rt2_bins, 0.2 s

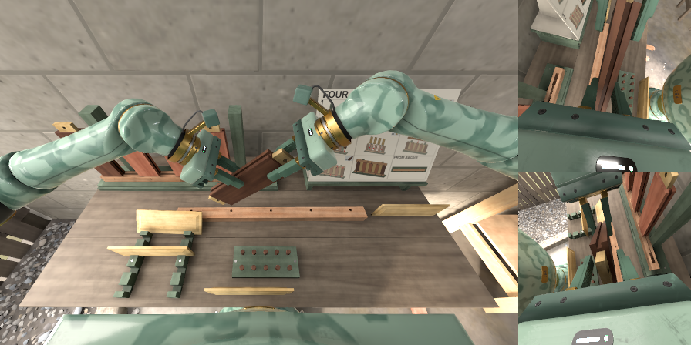R 394 -32 308, 0 71 -70, 100 -1 -1, 43. L 396 49 265, 1 -70 -71, -100 0 -1, 24. Base. Head 0 51. Camera 145 0 600, 62 0 -78, 0 -100 0

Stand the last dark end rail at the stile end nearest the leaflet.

0 128 129 128 128 128 128 156 128 128 128 128 128 128 255 128 128 128 128 128
